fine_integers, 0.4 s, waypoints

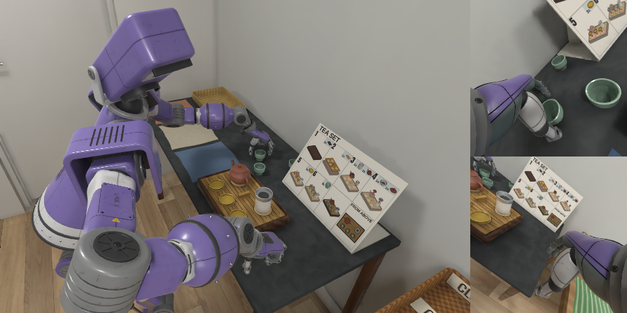R 381 -300 937, -1 0 -100, 94 34 -1, 74, tips 15 2 125, 23 92 126, 6 91 125, -10 40 66. L 585 375 799, 0 0 -100, -99 10 0, 72, tips 15 -3 124, 24 -91 125, 6 -90 125, -10 -40 66. Base. Camera 185 -762 1636, 19 79 -59, 98 -21 3
38131,-30021,93725,-18000,-25663,23,7417,1529,234,12461,2345,9182,12578,649,9120,12517,-979,4010,6568,58505,37460,79868,21036,-23266,0,7240,1505,-305,12422,2358,-9064,12529,590,-9027,12513,-991,-4025,6560,0,0,0

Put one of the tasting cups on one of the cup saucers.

38129,-30467,93725,-18224,-25505,22,7440,1534,248,12465,2340,9180,12580,646,9136,12518,-985,4073,6514,58481,37492,79800,21039,-23264,-3,6865,1505,-706,12422,2358,-8764,12529,590,-8727,12513,-993,-4024,6569,-3,8,2
